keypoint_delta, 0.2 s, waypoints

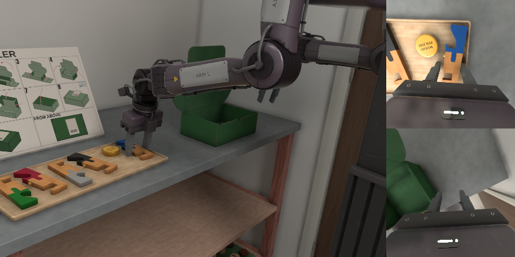R 295 306 1300, -15 97 19, 91 6 40, 44. L -130 400 960, -14 98 13, 68 0 73, 50. Base. Camera 422, 2 32 95, 100 -8 0

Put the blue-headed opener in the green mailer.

R500500500501500500500500501 L501501499471500472525500531 B500499500
